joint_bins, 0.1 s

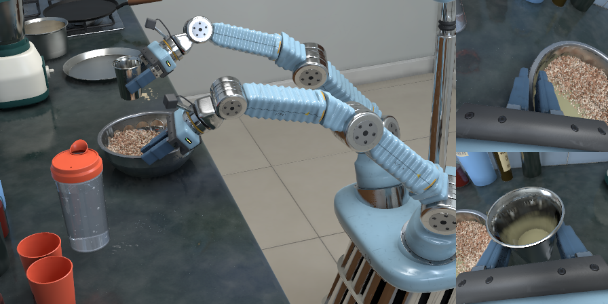R joints -38 43 -66 42 42 47 154, 764 -173 133, 89 12 -44, 16 -98 6, 65. L joints -29 43 -40 37 22 52 173, 768 136 81, 80 -21 -56, -15 -98 16, 15. Torso joints 251. Camera 937 1619 876, -20 -86 -48, -96 26 -6

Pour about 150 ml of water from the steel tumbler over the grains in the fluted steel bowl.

125 127 126 142 129 117 129 150 128 128 128 128 128 128 128 0 128
